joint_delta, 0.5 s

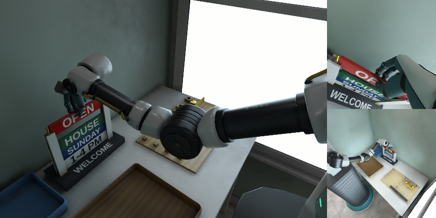R joints 50 3 55 -5 -67 12, 693 -278 226, 3 1 -100, 98 -22 3, 1, tips 16 39 123, 29 54 124, 6 56 124, -10 40 63, -20 38 55. Torso joints 456. Base. Camera 182 179 698, 32 -75 -58, -91 -41 3

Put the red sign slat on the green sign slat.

R493499458495545504499t504536479i491483491m499483490r500500501l500500500 B500500500
